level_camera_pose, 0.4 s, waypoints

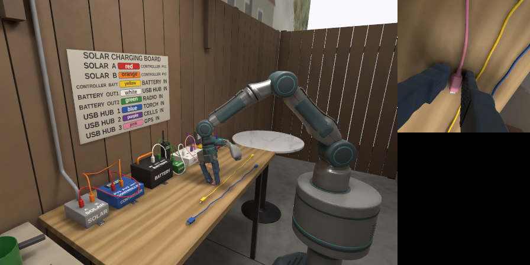R 82 496 949, 21 97 -15, 88 -25 -40, 22. Base. Camera 513, 0 27 96, 100 0 0
R520624487521597485588475460022 B500500500

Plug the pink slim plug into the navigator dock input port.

R521626487521597485588475460022
